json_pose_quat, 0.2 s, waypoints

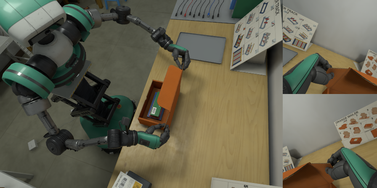R 656 -168 190, 33 82 -47, 93 -37 0, 0, tips 15 37 124, 21 50 124, 5 51 126, -13 54 122, -28 50 109. L 651 166 187, 34 -81 -47, -92 -40 1, 0, tips 15 -39 124, 20 -52 125, 4 -54 125, -13 -59 121, -27 -50 110. Base. Camera 744 -396 889, -30 43 -85, 93 34 -15
{"right": {"position": [0.656, -0.168, 0.190], "rotation": [0.289, -0.709, -0.482, -0.427], "gripper": 0.000, "thumb": [0.015, 0.037, 0.124], "index": [0.021, 0.050, 0.124], "middle": [0.005, 0.051, 0.126], "ring": [-0.013, 0.054, 0.122], "little": [-0.028, 0.050, 0.109]}, "left": {"position": [0.651, 0.166, 0.187], "rotation": [0.287, 0.717, -0.469, 0.428], "gripper": 0.000, "thumb": [0.015, -0.039, 0.124], "index": [0.020, -0.052, 0.125], "middle": [0.004, -0.054, 0.125], "ring": [-0.013, -0.059, 0.121], "little": [-0.027, -0.050, 0.110]}, "base": [0.000, 0.000, 0.000]}

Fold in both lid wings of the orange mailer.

{"right": {"position": [0.649, -0.167, 0.189], "rotation": [0.260, -0.742, -0.433, -0.442], "thumb": [0.017, 0.053, 0.118], "index": [0.021, 0.043, 0.121], "middle": [0.005, 0.043, 0.122], "ring": [-0.012, 0.051, 0.120]}, "left": {"position": [0.644, 0.165, 0.187], "rotation": [0.258, 0.746, -0.422, 0.445], "thumb": [0.017, -0.056, 0.117], "index": [0.020, -0.042, 0.121], "middle": [0.005, -0.048, 0.122], "ring": [-0.013, -0.058, 0.121], "little": [-0.027, -0.051, 0.110]}}
